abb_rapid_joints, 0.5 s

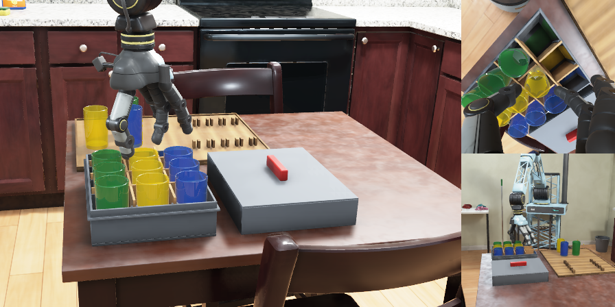R joints 2 42 -2 103 6 34 -77, 730 -30 885, 2 4 -100, 37 93 4, 63, tips 0 -44 175, 30 105 171, 0 42 178, -30 105 171. Torso joints 533. Camera 1056 -1082 1247, -14 93 -33, 99 16 3
MoveAbsJ [2.0,42.0,-1.9,103.1,6.0,33.9,-76.7], vmax, fine, tool0;
g_MoveTo 63.2;
Set_thumb [0.0,-44.2,175.4];
Set_index [30.3,105.4,170.7];
Set_middle [0.0,42.3,177.7];
Set_ring [-30.3,104.8,170.9];
Set_torso [532.7];

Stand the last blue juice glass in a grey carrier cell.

MoveAbsJ [-5.5,37.0,-2.3,108.1,6.1,34.1,-67.7], vmax, fine, tool0;
g_MoveTo 68.8;
Set_thumb [0.0,-46.9,175.4];
Set_index [30.3,123.8,157.6];
Set_middle [0.0,44.5,177.8];
Set_ring [-30.3,123.8,157.2];
